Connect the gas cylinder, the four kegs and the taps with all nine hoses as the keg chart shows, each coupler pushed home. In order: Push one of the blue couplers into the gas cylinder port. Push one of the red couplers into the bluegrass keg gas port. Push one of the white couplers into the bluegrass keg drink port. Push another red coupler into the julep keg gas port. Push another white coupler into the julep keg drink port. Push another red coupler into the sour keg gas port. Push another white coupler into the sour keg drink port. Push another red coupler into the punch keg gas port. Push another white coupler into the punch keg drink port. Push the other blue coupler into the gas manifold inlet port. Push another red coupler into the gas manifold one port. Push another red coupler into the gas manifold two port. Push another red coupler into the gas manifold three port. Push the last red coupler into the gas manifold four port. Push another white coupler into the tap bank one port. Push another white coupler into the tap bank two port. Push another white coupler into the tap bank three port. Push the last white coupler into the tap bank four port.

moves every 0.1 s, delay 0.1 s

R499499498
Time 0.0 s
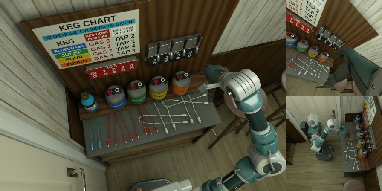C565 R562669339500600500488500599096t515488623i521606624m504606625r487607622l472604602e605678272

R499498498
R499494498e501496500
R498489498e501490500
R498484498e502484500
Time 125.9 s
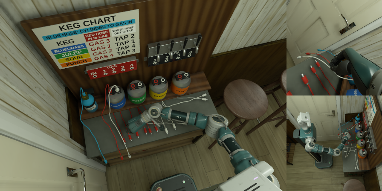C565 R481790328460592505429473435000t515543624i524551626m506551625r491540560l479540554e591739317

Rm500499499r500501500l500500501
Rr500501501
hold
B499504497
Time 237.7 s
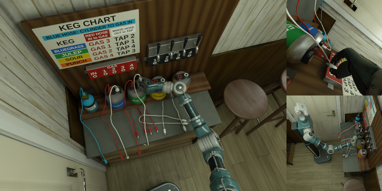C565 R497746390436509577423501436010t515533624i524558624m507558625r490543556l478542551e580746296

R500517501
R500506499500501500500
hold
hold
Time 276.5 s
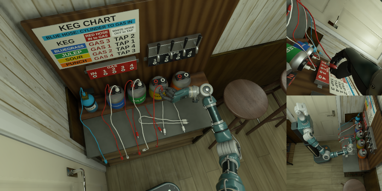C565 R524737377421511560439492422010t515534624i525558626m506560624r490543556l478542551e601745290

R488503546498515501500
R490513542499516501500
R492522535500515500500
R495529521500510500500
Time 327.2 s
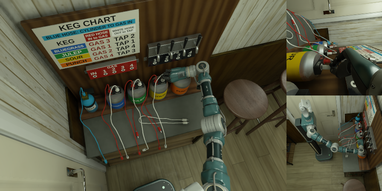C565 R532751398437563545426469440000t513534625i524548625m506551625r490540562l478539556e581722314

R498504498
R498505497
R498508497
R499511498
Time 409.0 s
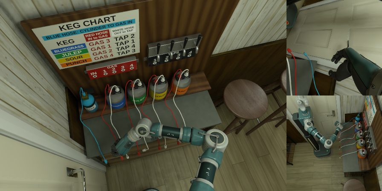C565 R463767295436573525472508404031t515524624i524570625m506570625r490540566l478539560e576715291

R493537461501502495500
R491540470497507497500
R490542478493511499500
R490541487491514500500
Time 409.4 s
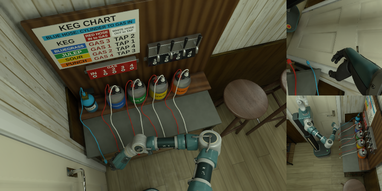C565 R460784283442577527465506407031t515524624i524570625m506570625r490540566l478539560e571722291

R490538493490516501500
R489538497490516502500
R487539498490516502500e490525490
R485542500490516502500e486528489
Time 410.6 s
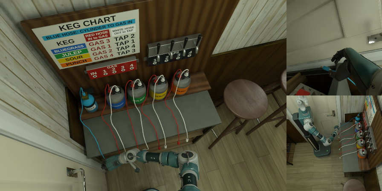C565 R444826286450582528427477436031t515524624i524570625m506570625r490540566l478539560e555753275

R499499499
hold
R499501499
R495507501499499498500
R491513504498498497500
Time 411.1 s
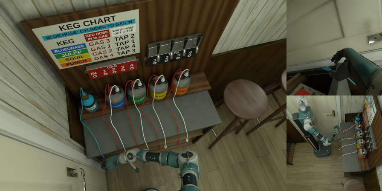C565 R444827286450582527427477436031t515524624i524570625m506570625r490540566l478539560e553753275

R487516505498498497500
R488518504498499497500
R489517503
R492514503500500499500
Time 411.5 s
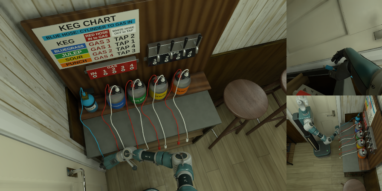C565 R440834288453585523427478435031t515524624i524570625m506570625r490540566l478539560e544757273

R495508501
hold
hold
hold
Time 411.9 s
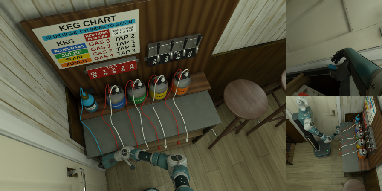C565 R438837289454585523427478435031t515524624i524570625m506570625r490540566l478539560e541758272

hold
R500500500
R500500501
hold
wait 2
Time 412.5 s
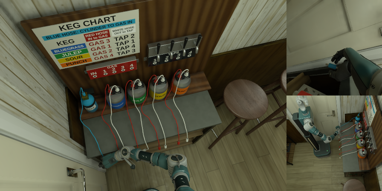C565 R438837289454585523427478435031t515524624i524570625m506570625r490540566l478539560e541758272

R500500499t500505500i500495500m500495500
hold
Rt500505500i500495500m500495500
R500500499t500504500i500495500m500495500
Rt500504500i500495500m500495500
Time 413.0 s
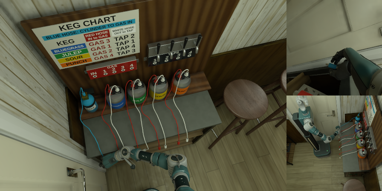C565 R438837289454585523427478435018t515530624i524563625m506563625r490540566l478539560e541758272

Ri500495500m500495500
Rt500503500i500495500m500495500
Rt500504500i500494500m500495500
Rt500499500i500500499m500495500
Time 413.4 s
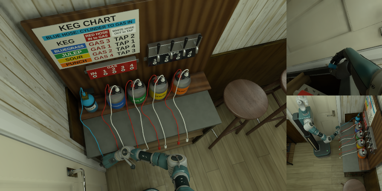C565 R438837289454585523427478435012t515531625i524558626m506558626r490540566l478539560e541758272

Rt500503499i499498499m500499499
Rt501509497i499496498m500498498r500500499l501501499
Rt501514496i499493498m500497497r500500497l501500497
Rt501514496i499493498m500495498
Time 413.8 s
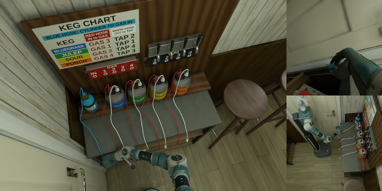C565 R438837289454585523427478435010t515533624i524558625m506558625r490540564l479539558e541758272

Ri499493498r500500497l501500497
Rr500500497l501500497
Ri498492498
R499498499t502514496i498491497m499493497r499500497l500500498
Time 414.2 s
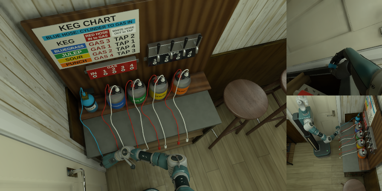C565 R438837289454585523427478435010t514533624i524558626m507558625r491540561l480539555e541758272

R499488498t503517494i498490496m499492496r499500497l500500498
R500476498t503518494
R501463497t503519494r500501497l500501498
R501455496500499500500i498490497
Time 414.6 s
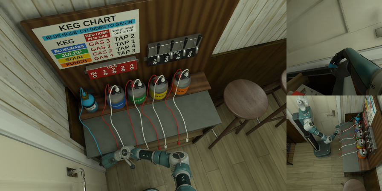C565 R438826288454585524427479435009t515533624i524558625m506557625r490540558l479540552e546753277

R501449496501498500500
R502448498502496502500
R504449499505492505500i497489496r500501499l500501499
R506452500507489508500
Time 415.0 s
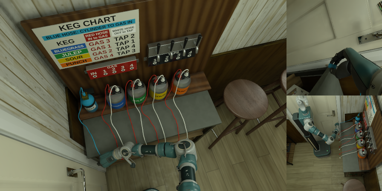C565 R439808288450583524432479430009t515533624i524558626m506557625r490541557l479540551e552740287

R506457502509487509500
R507463503510486510500r500502499l500501500
R506468503510485510500
R506471503510485510500
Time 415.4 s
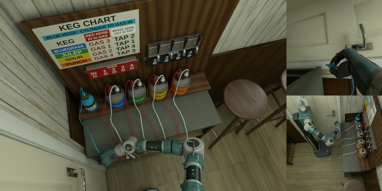C565 R442790290433570523452482414009t515533624i523558626m506557625r490543556l478542551e560737287

R505472503510485510500
R506474504510486510500
R506475505510486509500
R505476504510485509500
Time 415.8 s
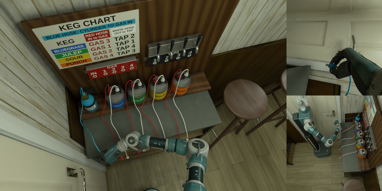C565 R444780291421559518470489405009t515533624i523558626m506557625r490543556l478542551e563737286

R504476505510485509500
R505476506511486509500
R505476507512486509500
R504476508512486508500
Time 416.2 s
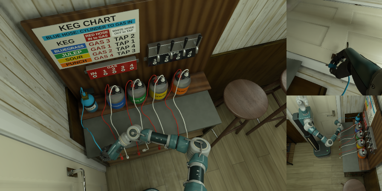C565 R446769294412546509491502400009t515533624i523558626m506557625r490543556l478542551e564735287

R503476510513487507500
R503476511514487505500
R503476513515488504500
R502476514516488504500
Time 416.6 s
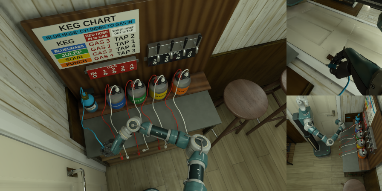C565 R448758299407538499511524404009t515534624i523558626m506556624r490543556l478542551e562730291

R501476516517489503500i498488495m500494498
R500477517518491502500
R500478518519492501500
R500480519519493500500
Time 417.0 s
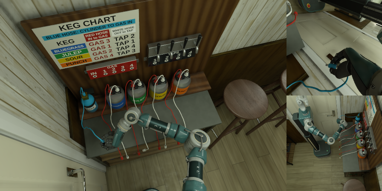C565 R448750306407536496521545413009t515534624i523558626m507556625r490543556l478542551e559723295

R499481520519494499500
R498483520519496498500
R498484521520497497500
R498485521520498497500
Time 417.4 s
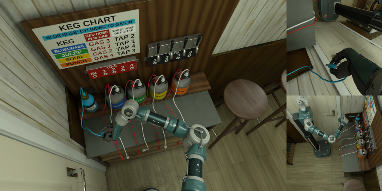C565 R448742316408540501529568433009t515534624i523558626m507556625r490543556l478542551e557715298

R498486521520499497500
R497487521520500497500
R497488521520500496500
R496489521520500496500
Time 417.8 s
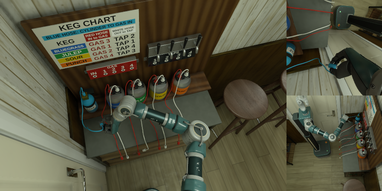C565 R448738325410542511533581452009t515534624i523558626m507556625r490543556l478542551e555709301

R496488523520500496500
R496489524520500497500
R496489526520500497500
R496490528520500496500
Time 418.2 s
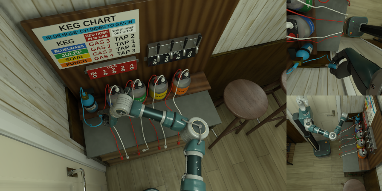C565 R446733337412542524538590479009t515534624i523558626m507556625r490543556l478542551e552703302

R494490533520500496500
R492493537519500497500
R490498542515500498500
R489503546509501498500
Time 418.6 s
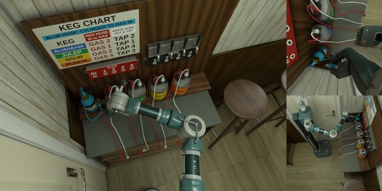C565 R444731352414540532542591500009t514534624i523558626m507557625r490543556l478542551e547700304

R487506548504501499500
R487507547
R489505540
R491502530
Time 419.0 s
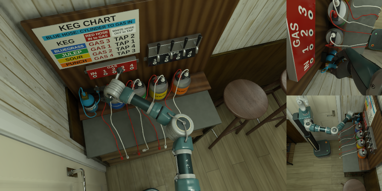C565 R439733371415540534543590502009t514534624i523558626m507557625r490543556l478542551e533700304

R495500516
hold
hold
R500499498501500500500
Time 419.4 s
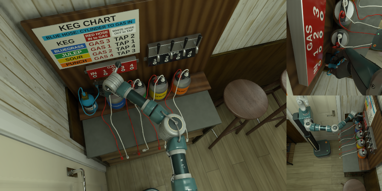C565 R438733376415540534543590502009t514534624i523558626m507557625r490543556l478542551e529699304

hold
R498500499501502500500
R497500502502506500500
R496500504503508500500
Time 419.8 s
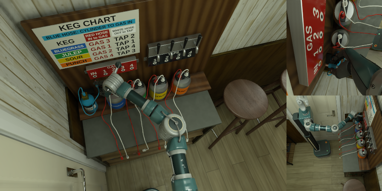C565 R438734377416539539543590502009t514534624i523558626m507557625r490543556l478542551e529699304

R495500505503508500500
R496500505503507500500
R496499506
R498499507501502500500
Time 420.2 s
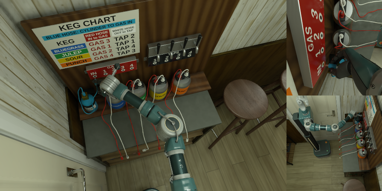C565 R436734381420537547543590502009t514534624i523558626m507557625r490543556l478542551e525699303

R498499507
R497499506
hold
Rt505517494m499493497
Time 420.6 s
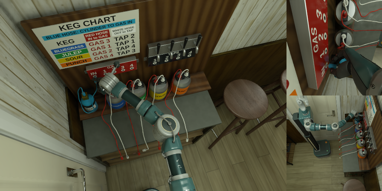C565 R436734383420538547543590502009t514534624i523558625m507557625r490543556l478542551e522698303

hold
hold
R499499501
R498499502
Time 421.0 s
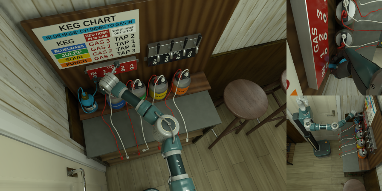C565 R436734383420538547543590502009t514534624i523558625m506557625r490543556l478542551e522698303

R498499503
R498499503
R499499502
hold
